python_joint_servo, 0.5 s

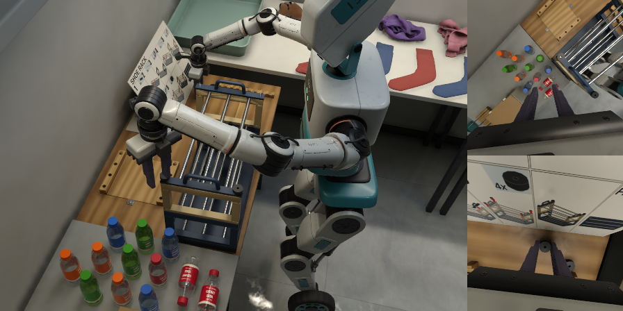R joints 73 49 -101 53 -85 65 16, 532 -458 737, 0 0 -100, -20 -98 0, 29. L joints 122 34 -103 43 -76 112 -36, 556 378 1185, 0 0 -100, -70 -72 0, 38. Torso joints 365. Base. Camera 373 1164 2174, 0 -66 -75, -100 -4 4
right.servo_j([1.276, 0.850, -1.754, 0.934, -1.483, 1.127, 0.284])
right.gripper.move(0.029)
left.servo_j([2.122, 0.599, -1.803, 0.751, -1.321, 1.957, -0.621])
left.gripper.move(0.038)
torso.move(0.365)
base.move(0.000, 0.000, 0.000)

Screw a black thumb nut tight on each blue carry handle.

right.servo_j([1.319, 0.885, -1.753, 0.999, -1.497, 1.166, 0.288])
right.gripper.move(0.000)
left.servo_j([2.101, 0.610, -1.789, 0.853, -1.302, 1.922, -0.502])
